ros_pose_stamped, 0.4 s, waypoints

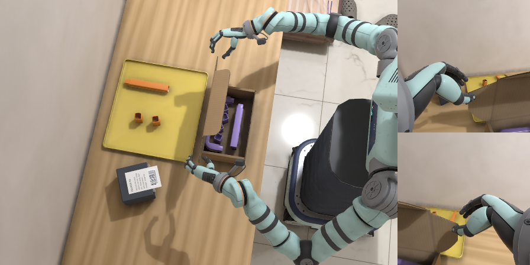R 618 -196 992, 36 65 -67, 93 -24 27, 29, tips 13 18 105, 18 60 105, 3 61 106. L 622 183 991, 34 -67 -66, -94 -24 -24, 30, tips 13 -18 104, 18 -61 105, 3 -61 105. Base. Camera 517 577 2567, 7 -29 -95, -98 -18 -2
right_pose: {position: {x: 0.6179, y: -0.1964, z: 0.9925}, orientation: {x: -0.686, y: -0.602, z: -0.383, w: 0.140}}
right_gripper: {position: 0.0294}
right_thumb: {thumb_x: 0.0127, thumb_y: 0.0183, thumb_z: 0.1048}
right_index: {index_x: 0.0175, index_y: 0.0600, index_z: 0.1050}
right_middle: {middle_x: 0.0035, middle_y: 0.0606, middle_z: 0.1058}
left_pose: {position: {x: 0.6223, y: 0.1835, z: 0.9910}, orientation: {x: 0.689, y: -0.597, z: 0.381, w: 0.154}}
left_gripper: {position: 0.0304}
left_thumb: {thumb_x: 0.0126, thumb_y: -0.0178, thumb_z: 0.1043}
left_index: {index_x: 0.0181, index_y: -0.0609, index_z: 0.1051}
left_middle: {middle_x: 0.0031, middle_y: -0.0606, middle_z: 0.1053}
base: {forward: 0.0000, left: 0.0000, turn_left: 0.000}

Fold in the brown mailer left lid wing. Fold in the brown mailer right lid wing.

right_pose: {position: {x: 0.6192, y: -0.1733, z: 0.9691}, orientation: {x: -0.685, y: -0.601, z: -0.384, w: 0.147}}
right_gripper: {position: 0.0301}
right_thumb: {thumb_x: 0.0126, thumb_y: 0.0179, thumb_z: 0.1050}
right_index: {index_x: 0.0175, index_y: 0.0607, index_z: 0.1050}
right_middle: {middle_x: 0.0034, middle_y: 0.0606, middle_z: 0.1048}
left_pose: {position: {x: 0.6178, y: 0.1648, z: 0.9700}, orientation: {x: 0.689, y: -0.597, z: 0.384, w: 0.144}}
left_gripper: {position: 0.0305}
left_thumb: {thumb_x: 0.0126, thumb_y: -0.0181, thumb_z: 0.1044}
left_index: {index_x: 0.0181, index_y: -0.0611, index_z: 0.1052}
left_middle: {middle_x: 0.0031, middle_y: -0.0606, middle_z: 0.1051}
base: {forward: 0.0000, left: -0.0002, turn_left: 0.000}
